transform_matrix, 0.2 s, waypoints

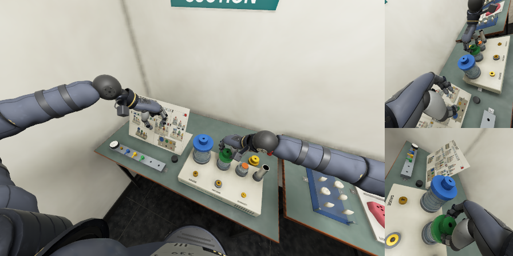R 484 -85 944, 0 0 -100, 71 70 0, 34, tips 14 22 124, 24 71 125, 6 70 125, -10 42 56, -22 42 51. L 479 240 1081, 0 0 -100, -64 77 0, 34, tips 15 -22 125, 24 -71 125, 7 -71 126, -10 -41 65, -21 -39 60. Base. Camera 127 15 1472, 67 13 -73, 19 -98 0
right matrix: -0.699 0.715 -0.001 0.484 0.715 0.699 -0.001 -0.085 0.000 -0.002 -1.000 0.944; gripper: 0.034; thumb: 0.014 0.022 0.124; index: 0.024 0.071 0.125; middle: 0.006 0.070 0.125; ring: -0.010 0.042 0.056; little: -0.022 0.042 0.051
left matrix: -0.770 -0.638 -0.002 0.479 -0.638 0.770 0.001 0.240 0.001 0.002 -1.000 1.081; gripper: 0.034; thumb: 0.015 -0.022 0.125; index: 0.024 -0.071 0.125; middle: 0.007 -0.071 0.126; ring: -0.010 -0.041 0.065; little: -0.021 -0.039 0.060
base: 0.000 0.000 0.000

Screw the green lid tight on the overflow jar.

right matrix: -0.345 0.939 -0.006 0.484 0.939 0.345 -0.001 -0.085 0.001 -0.006 -1.000 0.935; gripper: 0.019; thumb: 0.017 0.047 0.117; index: 0.023 0.059 0.122; middle: 0.005 0.058 0.120; ring: -0.011 0.043 0.056
left matrix: -0.772 -0.636 0.004 0.480 -0.636 0.772 0.000 0.240 -0.003 -0.003 -1.000 1.080; ring: -0.010 -0.040 0.064
base: 0.000 0.000 -0.001
